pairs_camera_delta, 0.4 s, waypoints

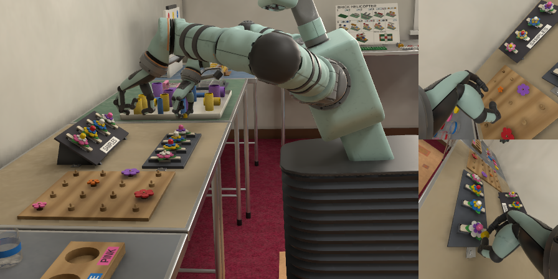R -79 -66 1669, 4 96 28, -68 23 -69, 4, tips 15 27 90, 15 49 91, 6 38 53. L -166 -53 1232, 5 96 28, 99 0 -15, 16, tips 14 -20 91, 14 -59 91, 6 -36 63. Base. Camera 453, -4 -96 -28

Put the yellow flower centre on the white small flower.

R: position x=-16 y=+29 z=-99 rotation rx=-0.6 ry=+0.2 rz=-0.3 grip=-4 thumb thumb_x=+1 thumb_y=+8 thumb_z=-3 index index_x=+2 index_y=-8 index_z=-4 middle middle_x=+0 middle_y=+0 middle_z=+0 | L: position x=+0 y=+0 z=+0 rotation rx=+0.0 ry=+0.2 rz=+0.0 grip=+1 thumb thumb_x=+0 thumb_y=+0 thumb_z=+0 index index_x=+0 index_y=+0 index_z=+0 middle middle_x=+0 middle_y=+0 middle_z=+0 | base forward=+0 left=+1 turn_left=+0.0
